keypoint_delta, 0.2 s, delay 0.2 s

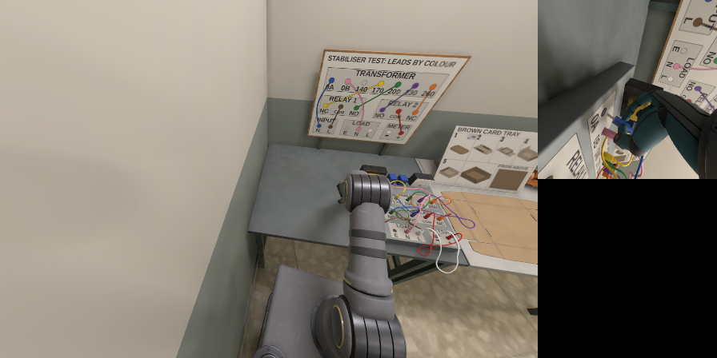R 468 684 502, 81 57 -13, 16 0 99, 2, tips 16 28 90, 18 47 91, 5 38 52. Base. Camera 763, 0 77 64, 100 0 0

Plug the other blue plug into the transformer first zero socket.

R498506500502501505500501496t503512494i499489492m500500500
